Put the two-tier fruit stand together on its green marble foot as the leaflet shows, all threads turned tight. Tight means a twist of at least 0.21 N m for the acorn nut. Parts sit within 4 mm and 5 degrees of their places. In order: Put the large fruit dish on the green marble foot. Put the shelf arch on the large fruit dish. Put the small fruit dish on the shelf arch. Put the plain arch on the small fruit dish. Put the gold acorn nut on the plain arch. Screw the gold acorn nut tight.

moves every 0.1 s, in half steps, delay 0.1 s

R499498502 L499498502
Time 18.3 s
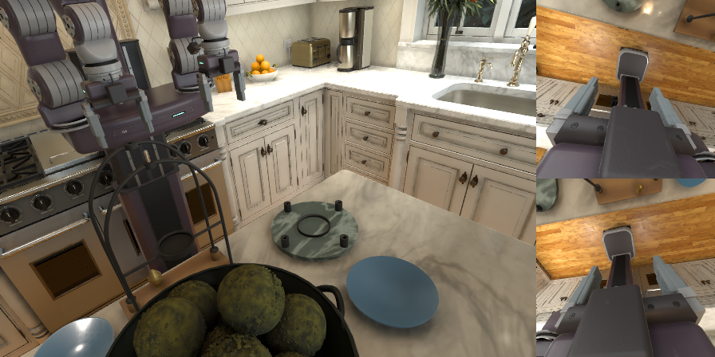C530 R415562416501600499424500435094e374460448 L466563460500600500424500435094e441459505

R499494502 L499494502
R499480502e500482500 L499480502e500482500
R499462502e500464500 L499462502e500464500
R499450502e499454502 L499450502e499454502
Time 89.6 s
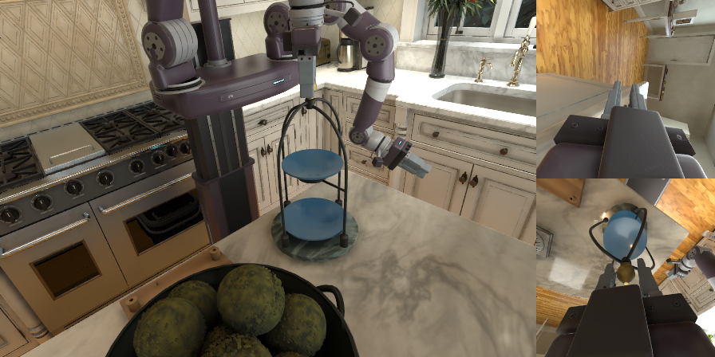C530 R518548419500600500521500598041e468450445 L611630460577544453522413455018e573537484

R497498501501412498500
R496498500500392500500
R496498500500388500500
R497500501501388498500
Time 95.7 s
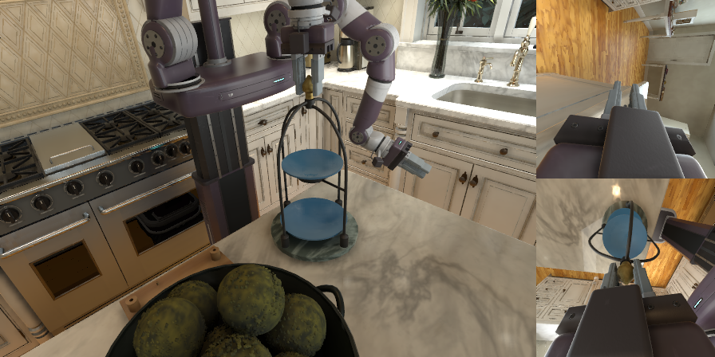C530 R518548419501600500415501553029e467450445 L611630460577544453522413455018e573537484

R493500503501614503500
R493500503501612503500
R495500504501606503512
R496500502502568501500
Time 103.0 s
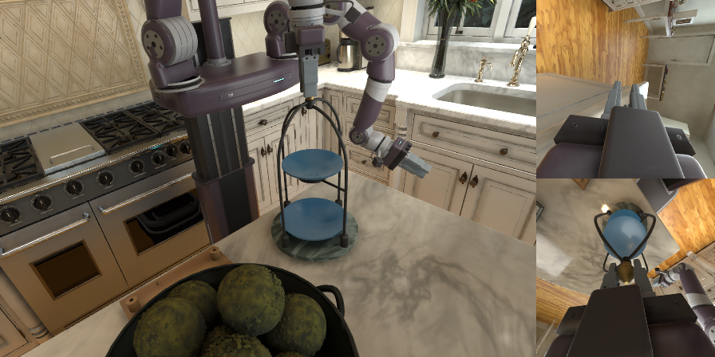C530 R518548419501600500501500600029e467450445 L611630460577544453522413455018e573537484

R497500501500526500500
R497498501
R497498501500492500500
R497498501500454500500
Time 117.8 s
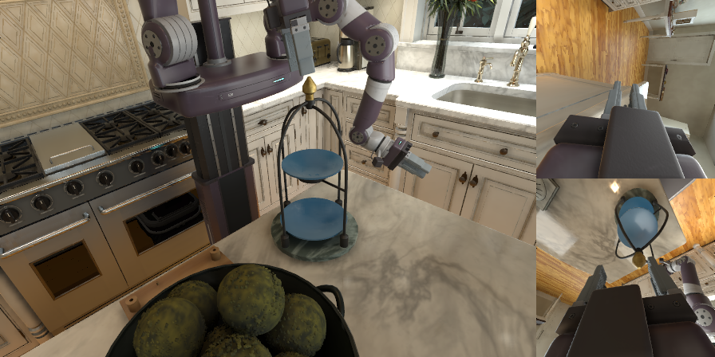C530 R513534411516598491487511599076e453445450 L611630460577544453522413455018e573537484

R424496422499534502500
R424498422499534502500
R429498426497534501500
R436498433499530502500
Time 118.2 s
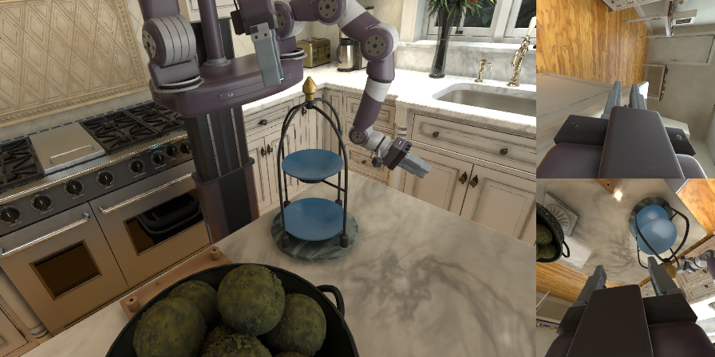C530 R498534395514598488512511599076e450445448 L611630460577544453522413455018e573537484

R452498450499522502500
R467498467499514502500
R481498485
hold
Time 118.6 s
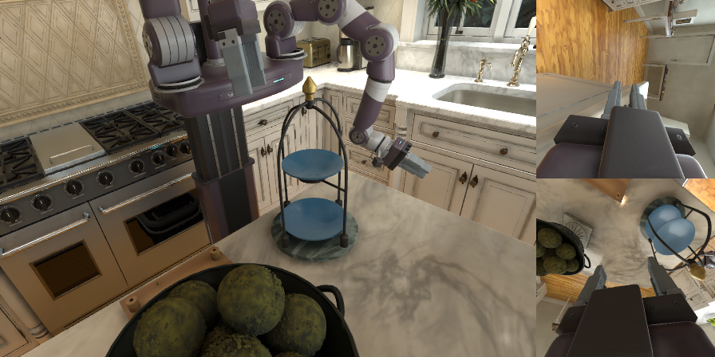C530 R490534385512598486525511596076e449445444 L611630460577544453522413455018e573537484

R497498501497502501500
hold
hold
hold
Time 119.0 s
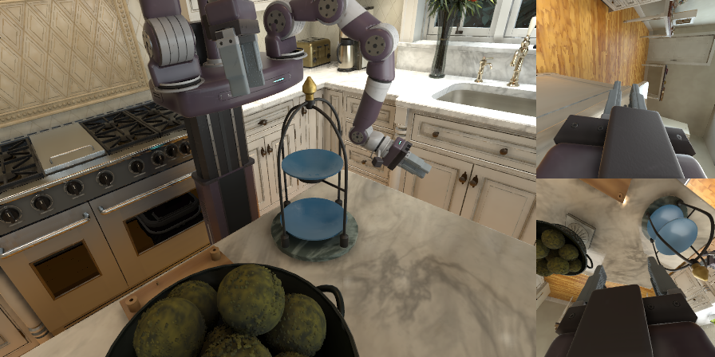C530 R489534385511598485526512596076e448445444 L611630460577544453522413455018e573537484

hold
hold
R499500502
hold
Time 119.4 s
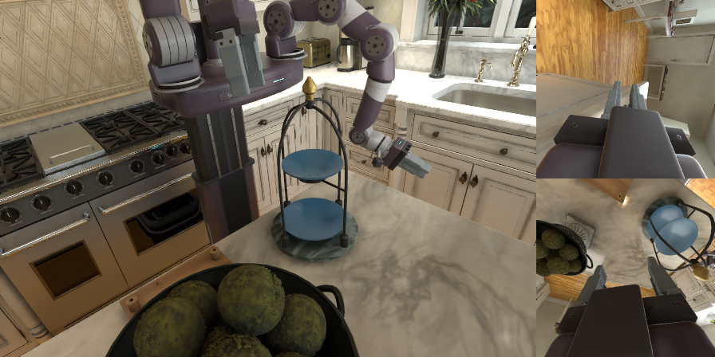C530 R489534385511598485526512596076e448445444 L611630460577544453522413455018e573537484

R499498502
hold
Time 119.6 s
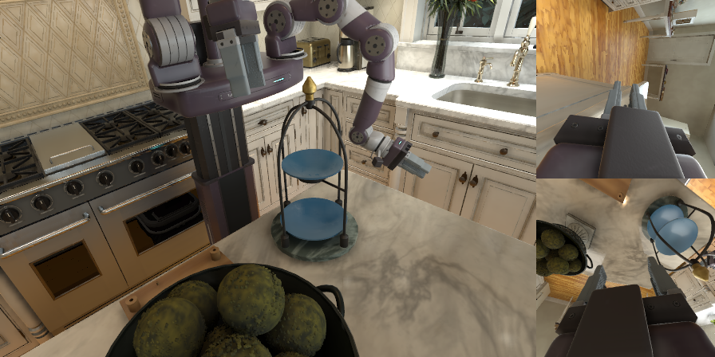C530 R489534385511598485526512596076e449445444 L611630460577544453522413455018e573537484

hold
hold
hold
hold
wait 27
done
